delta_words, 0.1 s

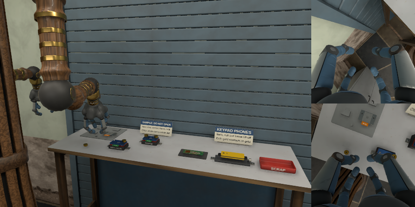R -324 444 1278, -2 92 39, 71 29 -65, 40, tips 0 -30 178, 30 0 179, 0 30 179, -29 0 178. L -742 402 1560, -5 89 45, 95 19 -26, 80, tips 0 50 179, 50 0 179, 0 -49 179, -50 0 178. Base. Camera 571, 0 23 97, 100 0 0

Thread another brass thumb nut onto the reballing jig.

R left 46 down 3 near 9 tipaway 4 ccw 6 close 1t500500500i500500500m500500499r500500500 L right 0 open 1t500500500i500500500m500500500r501500500 B500500500
